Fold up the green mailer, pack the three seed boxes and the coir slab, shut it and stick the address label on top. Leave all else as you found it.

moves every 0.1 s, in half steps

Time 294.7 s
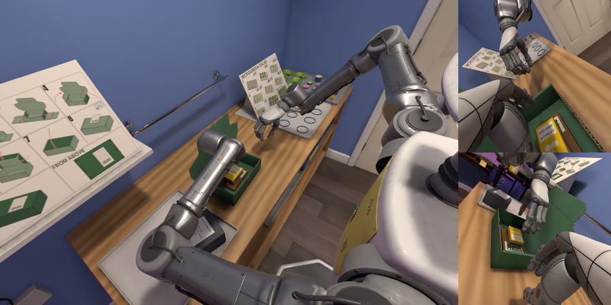C543 R532659443481598492410479461027t515529634i525572636m507573635r489572631e631564441 L496658403497600507447504416100t509507633i525391635m506391635r489391631e457621296

hold
hold
hold
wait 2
L500500496
hold
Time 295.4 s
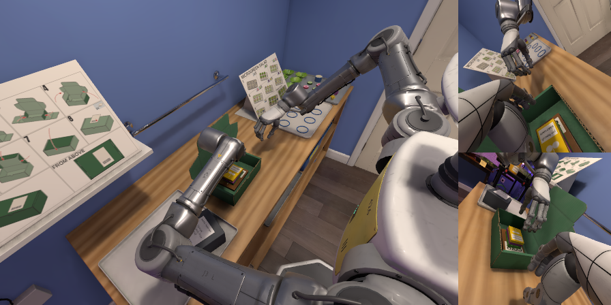C543 R532659443481598492410479461027t515529634i525572636m507573635r489572631e631564441 L496657403497600506447504416100t509507633i525391635m506391635r489391631e457620296

hold
hold
R489466485499510503500t499496501i500504500m500504500r500505500 L487486469510478497500t501496500i500504500m500503500r500503500
R479436475499520503500t499495500i500505500m500505500r500506500e522484490 L473474441521456493500t501492500i500507500m500507500r500507500
R471416466500524504500 L468468424527448491500t502490500i500510500m500510500r500510500
R471418466500524504500 L468470424530448492500t502490500i500510500m500510500r500510500
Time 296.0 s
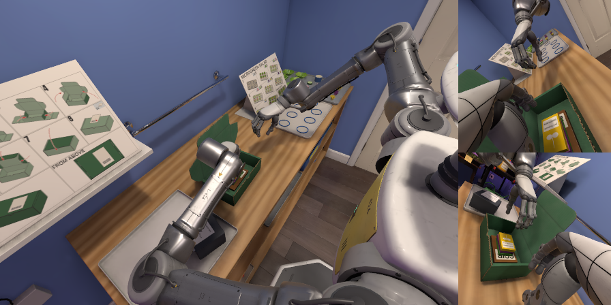C543 R528648439478597494407477471036t514525634i525577636m507577635r489578631e635560439 L492653394498598518469516406085t510499634i525399635m506398635r489398631e455629281

R472422472499526505500t500499500 L469474430527446491500t502490500i500510500m500510500r500510500
R473424474499526505500 L468474433527446491500t502489500i500510500m500511500r500510500
R475422473499524505500 L468472433527446491500t502489501i500510500m500511500r500511500
R470420469499524505500 L466474432528452493500t502489501i500511500m500511500r500511500
R454428460500526504500 L450482441528474496500t502490500i500511500m500511500r500511500
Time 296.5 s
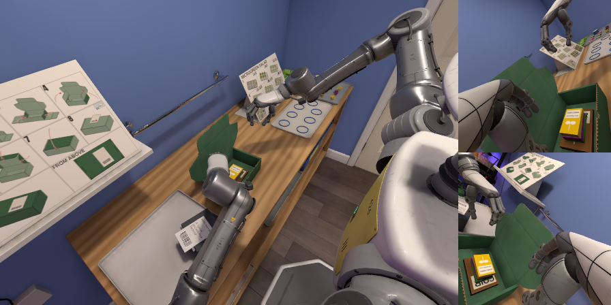C543 R521628433473596498404472494038t514524634i525577636m507577635r489578631e638550434 L483646377493591540515541410051t513483634i525415636m506415635r489415631e464650259

R435436452501530506500e453468502 L432492454526498501500t501491500i500511500m500511500r500511500
R426442448501532506500e444486511 L420498461525512504500t501491500i500511500m500511500r500511500
R428446447501532506500e435494514 L421500462528516505500t501491500i500511500m500511500r500511500
R431444447503532505500e420488513 L423498461528516505500t502490500i500511500m500511500r500511500
R429446448503530505500e404476506 L426498464527516503500t502490500i500506500m500505500r500506500
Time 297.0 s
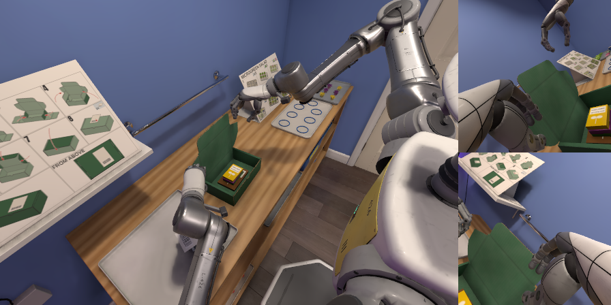C543 R503613421469595507407468520038t514524634i525577636m507578635r489578631e623544436 L464644368494579561508561421019t515468634i525433636m506433636r489432632e465648234

R423464454503526505500e389470499 L436500488523520500500t501497500i500504500m500505500r500504500
R416486463502520503500e380474492 L449504515521522500500t501497500
R411498470501516502500e377480487 L455506530518524499500t500497499i500504499m500502499
R412498472501516502500e381484481 L457506534517524497500t500499500i500501500m500501500
R416496470501516502500e386486473 L456502532517524497500t500499500
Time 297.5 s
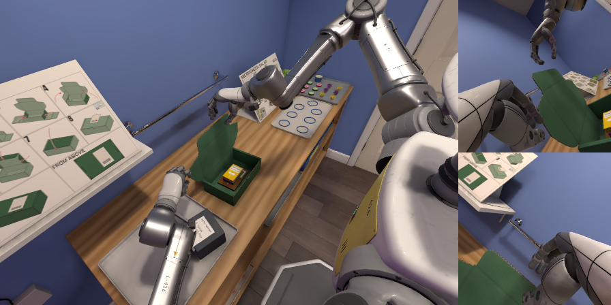C543 R481609412469594513413467537038t514524634i525577636m507578635r489578631e594537433 L451645372508567574493574433008t517462634i525439635m506437635r489436632e454628231

R422494469501514502500e397488469 L458500527515520498500i500499500
R451496479 L471498514509512499500
R483498491501504502500
hold
hold
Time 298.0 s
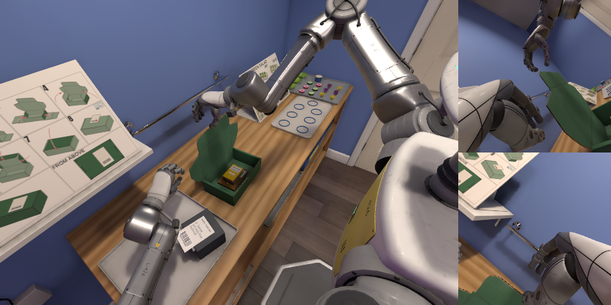C543 R470609407470594515417466543038t514524634i525577636m507578635r489578631e580535428 L445645375516561577488579440008t517462634i525438635m506438636r489436632e447614239

hold
R500500500
R501500502 L503500501
R502500503 L504498502
hold
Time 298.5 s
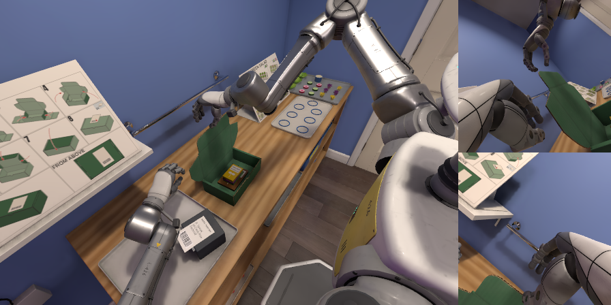C543 R470609408469594515417466543038t514524634i525577636m507578635r489578631e580535429 L445645376516561577488579440008t517462634i525438635m506438636r489436632e447614239

hold
hold
R499522491t500501500i500498500m500499500r500498500
R497542486t501504500i500494500m500495500r500495500
R497548490t501507500i500491500m500492500r500492500
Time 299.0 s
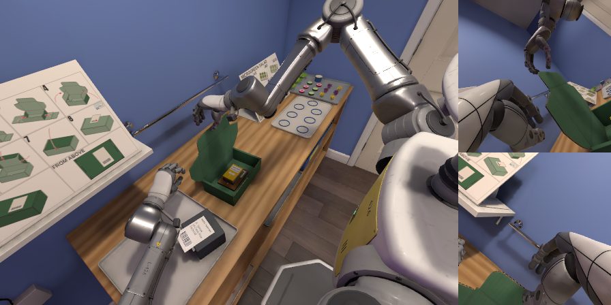C543 R470613407470594516417466543034t514525634i525575636m507576635r489576631e577538429 L445645376516561577488579440008t517462634i525438635m506438636r489436632e447614239

R501538497t502510500i500490500m500490500r500490500
R503532498t502510501m500490500e481520504 L504498500
R503528498500500500500t500503501i500494500m500495500r500495500 L505498501
R502518499t500503500i500494500m500495500r500495500 L508498507
Rt501505500i500494500m500495500r500495500 L510498513500502500500
